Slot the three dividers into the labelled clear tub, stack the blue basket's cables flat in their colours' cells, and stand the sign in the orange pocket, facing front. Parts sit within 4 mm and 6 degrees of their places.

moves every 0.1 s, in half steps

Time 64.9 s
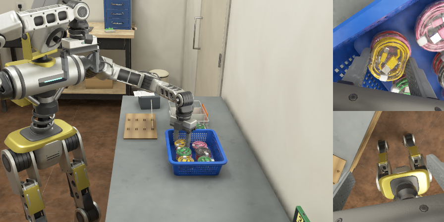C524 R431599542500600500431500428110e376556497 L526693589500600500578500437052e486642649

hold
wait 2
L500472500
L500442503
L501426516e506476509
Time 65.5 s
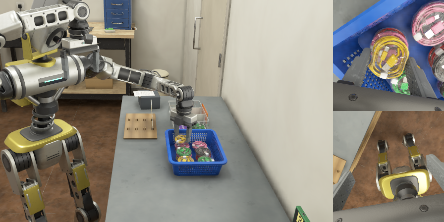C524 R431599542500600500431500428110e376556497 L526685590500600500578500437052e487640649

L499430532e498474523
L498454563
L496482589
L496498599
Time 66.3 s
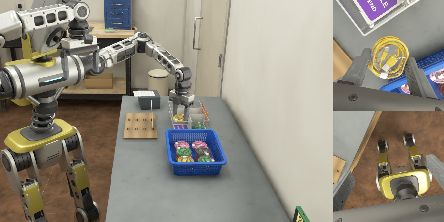C524 R431599542500600500431500428110e376556497 L525677626500600500578500437052e476598670

L498500608
L497500605
L497500605
L496502606
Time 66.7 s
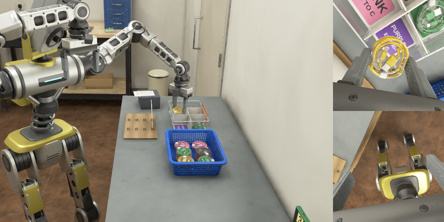C524 R431599542500600500431500428110e376556497 L524677649500600500578500437052e467586672

L494502605
L496502604
L497500605
L496502604
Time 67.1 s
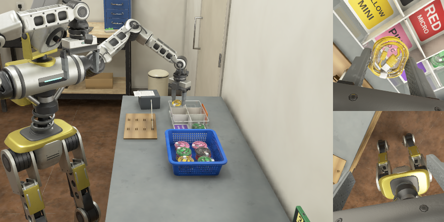C524 R431599542500600500431500428110e376556497 L524677672500600499578500437052e462585675

L495502601
L496508579503500500500
L499520552
L499520524
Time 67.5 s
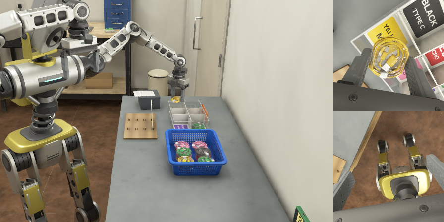C524 R431599542500600500431500428110e376556497 L523680687500600500578500437052e462588677

hold
L499500502
hold
hold
L500518500
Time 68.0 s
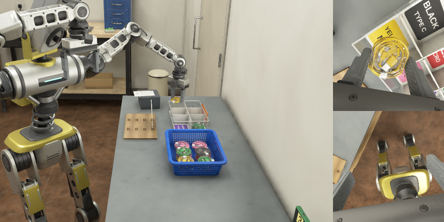C524 R431599542500600500431500428110e376556497 L523680688500600501578500437052e462589677

L501540498
L503560500
L502570501
L500564500
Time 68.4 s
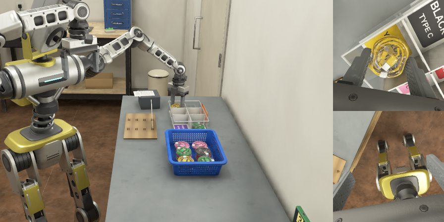C524 R431599542500600500431500428110e376556497 L523690688500600501578501437052e466595677

L500546500498500499513
L500524500
L500508500
hold
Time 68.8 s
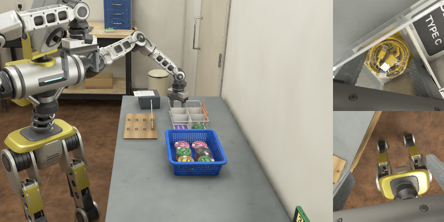C524 R431599542500600500431500428110e376556497 L524699688500600500578500437065e468599676

hold
hold
L500478500
L500452500
L500428500
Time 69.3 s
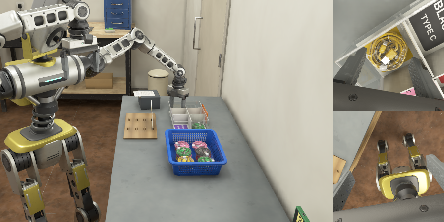C524 R432599542500600500431500428110e376556497 L523692688500600500578500437065e466596677

L501416496
L505422476
L511440451500500500512
L517468423
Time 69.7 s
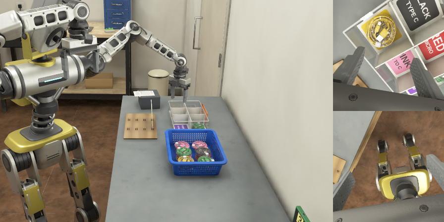C524 R431599542500600500431500428110e376556497 L525678682501600500578500437070e462587677

L521490404
L523502395e526514489
L524504393
L524502393
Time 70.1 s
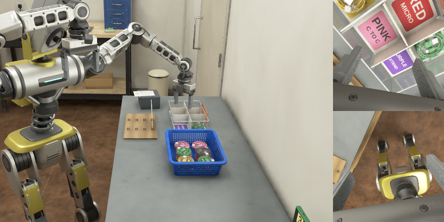C524 R431599542500600500431500428110e376556497 L530677657500600500578500437077e466588674

L524502393
L524502393
L522504392499500502500
L522504392
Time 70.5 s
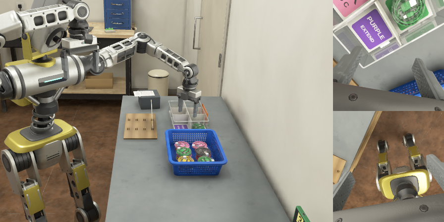C524 R431599542500600500431500428110e376556497 L535677634499600500578501437077e475599671

L524502393
L526502397e538658451
L526502397e543632422
L526500390e543592405
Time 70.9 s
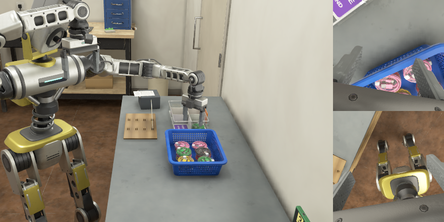C524 R432599542500600500431500427110e376556497 L540678611499600500578500437077e484629660

L525500389501500498500e542558399
L523500391
L524500393
L524502393
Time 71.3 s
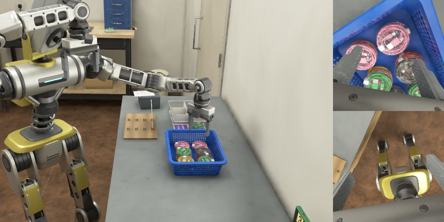C524 R431599542500600500431500428110e376557497 L545678588499600500578501437077e492638637

L520502398
L517506420
L512512447
L506510475
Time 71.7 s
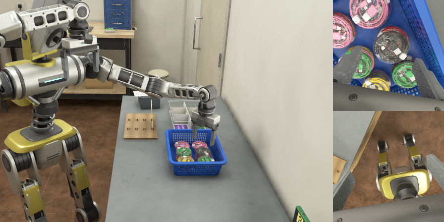C524 R431599542500600500431500428110e376557497 L548679572499600501578501437077e495638620

hold
hold
hold
hold
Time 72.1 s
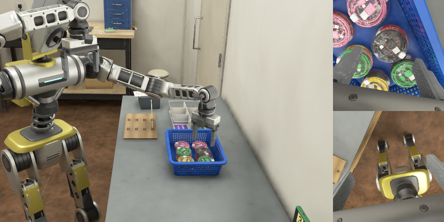C524 R431599542500600500431500428110e376557497 L548679572500600500578500437077e495638619

L503518500
L504536498
L501546498
L501544498
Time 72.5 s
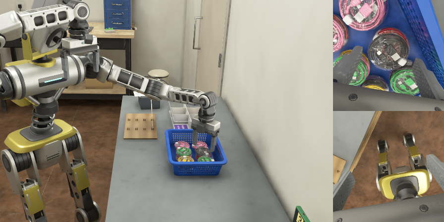C524 R432599542500600500431500428110e376557497 L548687572500600500578500437077e494640618

L500540500
L500534500
L500520500
hold
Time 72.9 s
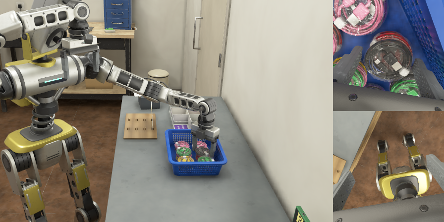C524 R432599542500600500431500428110e376557497 L548693572500600500578500437077e493642618

hold
L502498501500502500475
hold
L500500500500500500500
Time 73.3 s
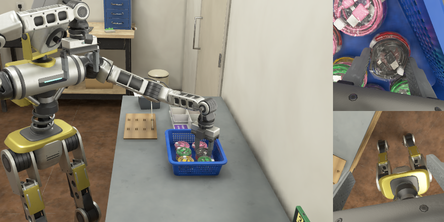C524 R431599542500600500431500428110e376557497 L548693572500600500577500437053e493642618

hold
hold
hold
L500470500
L500438503
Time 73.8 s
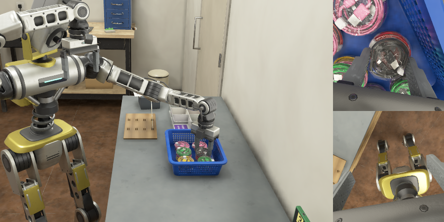C524 R432599542500600500431500428110e376557497 L548691572500600500578500437052e494641618

L499424519e507480518
L498430540e503484532
L498456573
L496484599
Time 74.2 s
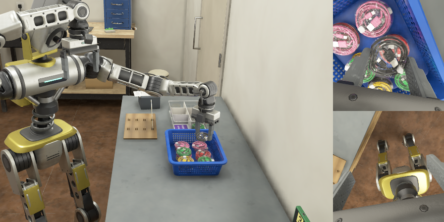C524 R431599542500600500431500427110e376556497 L548677581500600500578500437052e494637626

L495500611
L495502611
L497502609
L497500609
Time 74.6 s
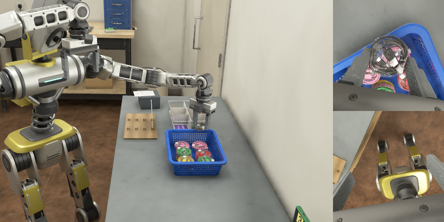C524 R431599542500600500431500428110e376557497 L547677605500600500578500437052e490635646

L495502611
L494502612
L494500612
L495500611
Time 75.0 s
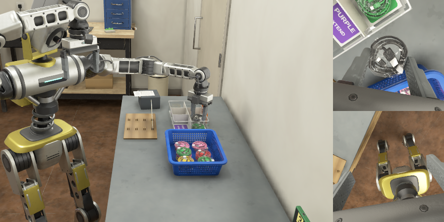C524 R431599542500600500431500428110e376557497 L546677629500600500578500437052e483624663

L497500609
L497502609
L495500611
L497500612
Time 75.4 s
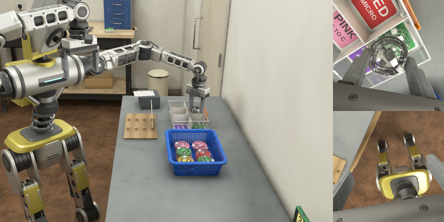C524 R431599542500600500431500428110e376557497 L546677653500600500577500437052e478606669

L497500612
L495500611
L495500611
L496504604
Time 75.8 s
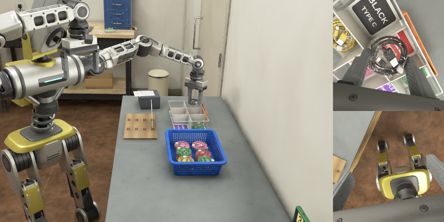C524 R431599542500600500431500428110e376556497 L545677678500600500578500437052e476603670

L496514576500500500500
L496522546
L499516522
L500506507
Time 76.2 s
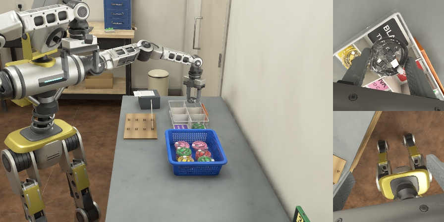C524 R432599542500600500431500428110e376556497 L545681690500600499578500437052e477609670

hold
hold
L500524500
L502550501
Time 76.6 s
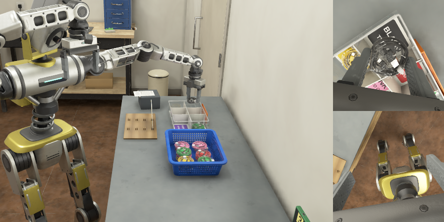C524 R431599542500600500431500428110e376556497 L545682690500600500578500437052e478610670

L503568500
L503570500
L500556500
L500538500501500498513
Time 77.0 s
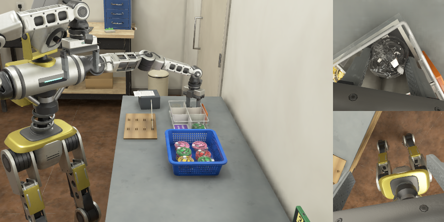C524 R432599542500600500431500428110e376556497 L545696690500600500578500437052e480621667

L500520500
hold
hold
hold
hold
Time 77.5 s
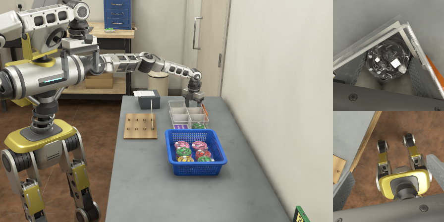C524 R431599542500600500431500428110e376556497 L545699690500600500578500437065e480622667

L502476501
L500450500
L500426500
L500414497
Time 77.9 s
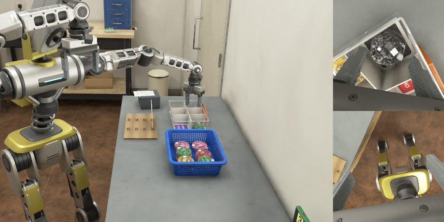C524 R431599542500600500431500428110e376556497 L545687690501600501578500437065e479615669

L498420479
L495438456499500502512
L489468430
L486490411
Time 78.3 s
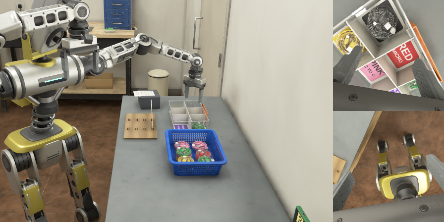C524 R431599542500600500431500428110e376556497 L543676678500600500578500437077e476601670

L485502399
L486502398
L486502398
L488500399
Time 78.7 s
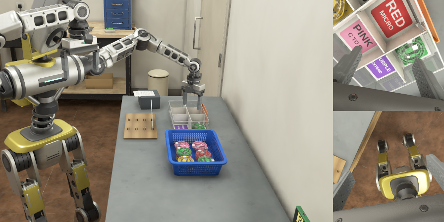C524 R431599542500600500431500428110e376556497 L540676656500600501578500437077e474595670

L486502401
L486502401
L486502398
L486502401
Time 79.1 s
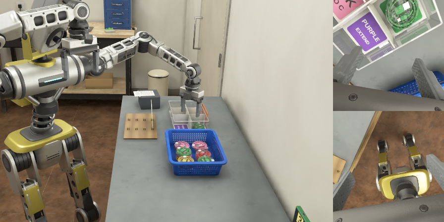C524 R431599542500600500431500428110e376556497 L537677637500600500578500437077e477597668

L489502417e516566499
Re498500499 L492502440e510602503
L494502451e506632495
L494502441
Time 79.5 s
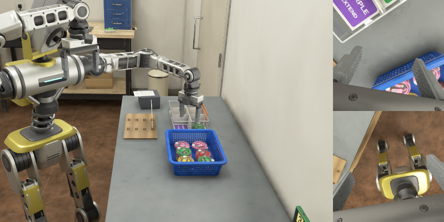C524 R431599542500600500431500427110e376556497 L535677621500600500578500437077e480618667

L489504427
L488500404500500500500
L486502395
L487502396e531538428
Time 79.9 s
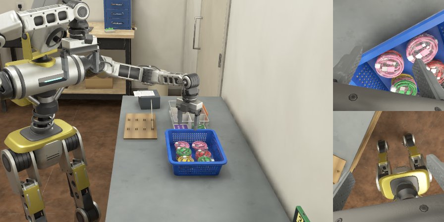C524 R431599542500600500431500428110e376556497 L532677600500600500578500437077e485636655

L486500398e530518433
L486500401e530506433
L485502402e527504430
L488504409e523498435
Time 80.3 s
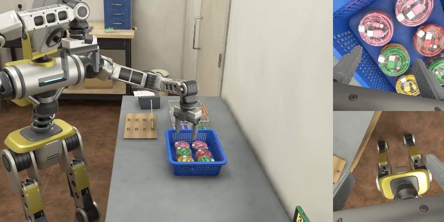C524 R431599542500600500431500428110e376556497 L529677578499600500578501437077e491639639

L491508431e516496452
L494510458
L496506482
hold
